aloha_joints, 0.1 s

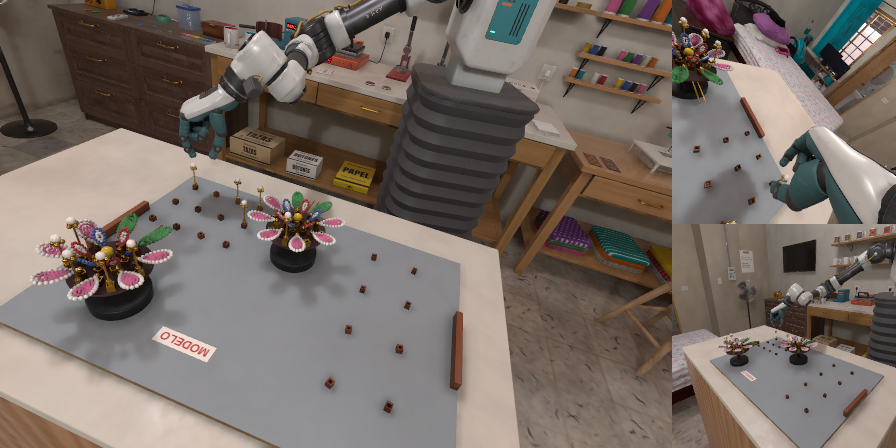R joints -3 56 92 17 -78 79, 387 -625 124, 3 -4 -100, 31 -95 5, 12, tips 15 28 125, 15 66 125, 6 44 74, -10 40 66, -21 39 59. Torso joints 459. Base. Camera 1015 -361 475, -80 5 -60, -7 98 16
[-0.051, 0.972, 1.613, 0.290, -1.365, 1.377, 0.12, 0.015, 0.028, 0.125, 0.015, 0.066, 0.125, 0.006, 0.044, 0.074, -0.010, 0.040, 0.066, -0.021, 0.039, 0.059, 0.459, 0.000, 0.000, 0.000]

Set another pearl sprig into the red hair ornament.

[-0.092, 0.990, 1.557, 0.303, -1.318, 1.424, 0.13, 0.015, 0.028, 0.125, 0.015, 0.066, 0.125, 0.006, 0.044, 0.074, -0.010, 0.040, 0.066, -0.021, 0.039, 0.059, 0.459, 0.000, 0.000, 0.000]
